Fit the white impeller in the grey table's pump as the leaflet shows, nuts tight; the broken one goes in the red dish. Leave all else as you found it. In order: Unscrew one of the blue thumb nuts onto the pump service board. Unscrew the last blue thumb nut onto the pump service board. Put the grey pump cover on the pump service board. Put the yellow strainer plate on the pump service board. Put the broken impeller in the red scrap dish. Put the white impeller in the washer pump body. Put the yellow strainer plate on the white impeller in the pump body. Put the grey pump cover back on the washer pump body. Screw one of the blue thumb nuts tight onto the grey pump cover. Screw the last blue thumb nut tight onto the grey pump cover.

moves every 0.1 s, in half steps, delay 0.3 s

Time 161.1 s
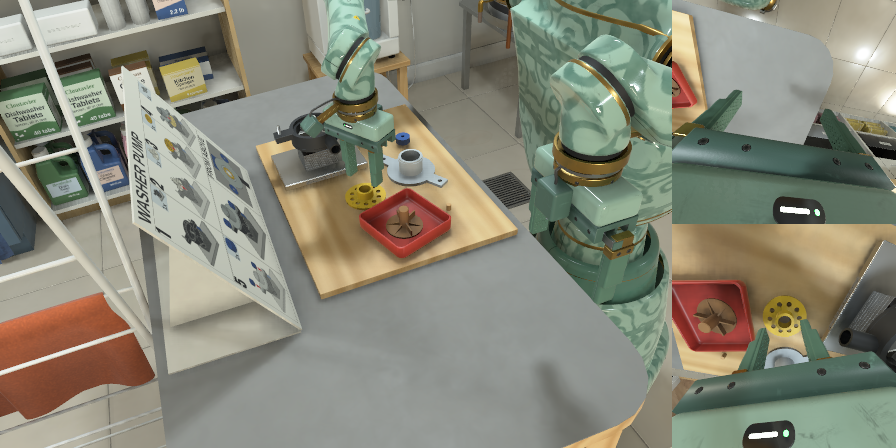C541 R491650452500600500424500565045e495584523 L548623369500600499532500405110e614585345

R500528500
R498536500
R500532500
R500520500
R500510502
hold
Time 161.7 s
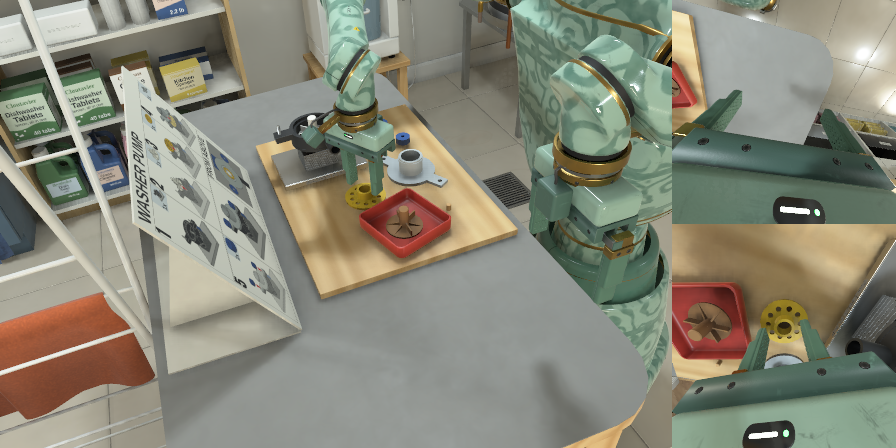C541 R491657452500600500424500565045e494589523 L548623369500600499532500405110e614585345

hold
R502498500500500500460
R502498500500500500460
R502498500500500500460
hold
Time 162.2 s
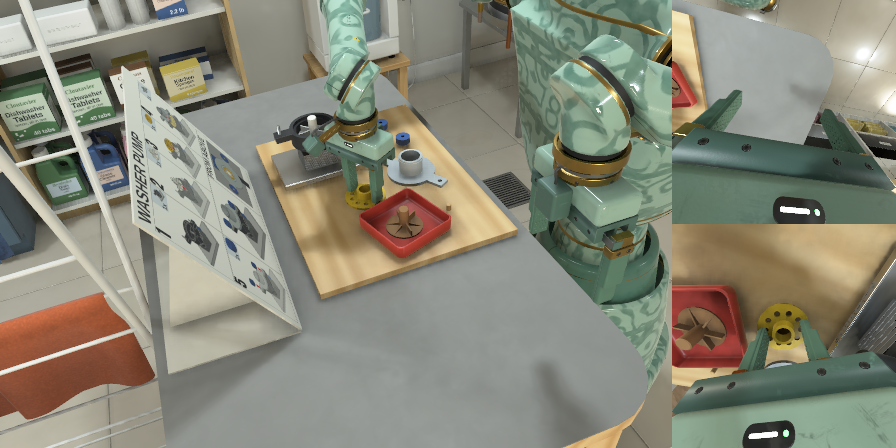C541 R490659452500600500424500565045e494589523 L548623369500600499532500405110e614585345

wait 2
R500488500
R500472500
R500446500
R502424502
R500408504500498500500
